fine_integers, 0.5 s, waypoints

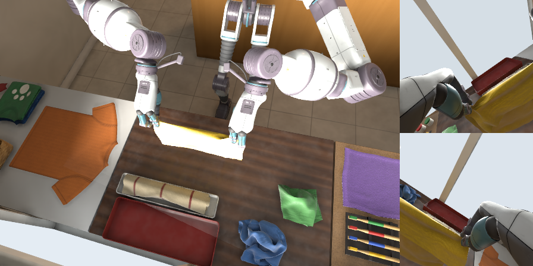R 748 -190 1069, 17 1 -99, 99 2 17, 0, tips 21 48 154, 31 62 155, 6 59 154. L 748 97 1068, 17 0 -99, -99 4 -17, 0, tips 20 -46 154, 30 -62 155, 4 -60 154. Base. Camera 1102 118 1812, -42 -17 -89, -26 96 -7
74835,-19038,106863,21094,21623,1827,0,2106,4835,15412,3061,6215,15477,594,5942,15384,74764,9702,106794,-20912,21759,-1801,0,2013,-4611,15412,2993,-6246,15483,433,-5981,15426,0,0,0

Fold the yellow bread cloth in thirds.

81914,-22404,109649,20880,21011,2527,0,2518,8171,13974,2822,4156,14515,674,5115,14918,81870,6429,109515,-20252,21606,-2669,0,2542,-7948,14034,2829,-4136,14582,642,-5119,14942,-2,1,-1
